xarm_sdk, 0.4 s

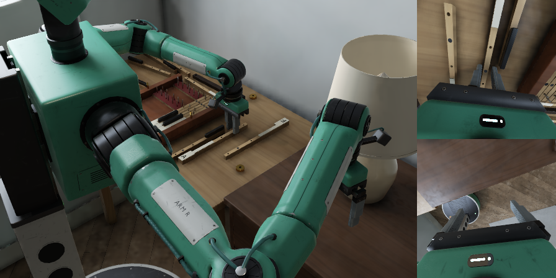R 416 -480 1058, 0 0 -100, 0 -100 0, 110. L 548 146 809, 0 0 -100, -17 98 0, 22. Base. Camera -146 -1037 1824, 36 71 -61, 87 -49 -5
right.set_servo_cartesian([416.5, -479.6, 1057.8, -179.9, 0.2, 0.0])
right.set_gripper_position(850)
left.set_servo_cartesian([547.5, 146.2, 808.6, 180.0, -0.2, -170.0])
left.set_gripper_position(172)
base.move(0.0, 0.0, 0.0)

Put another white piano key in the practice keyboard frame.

right.set_servo_cartesian([416.3, -479.5, 1057.9, -179.9, 0.2, 0.0])
left.set_servo_cartesian([547.0, 146.3, 798.6, 180.0, -0.1, -170.1])
